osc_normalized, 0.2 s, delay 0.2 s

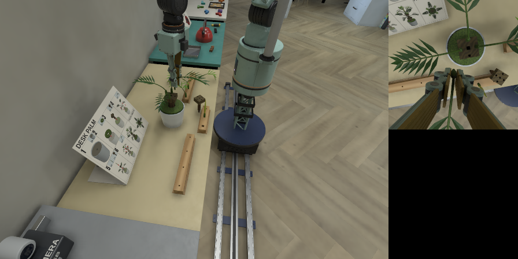R 448 583 1051, 1 1 -100, -32 -95 -1, 11. Base. Camera 229 1385 1583, 10 -68 -72, -99 -17 2

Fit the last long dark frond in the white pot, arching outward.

[0.036, -0.109, -0.116, -0.001, -0.005, 0.161, 1.00, 0.000, 0.000, 0.000]
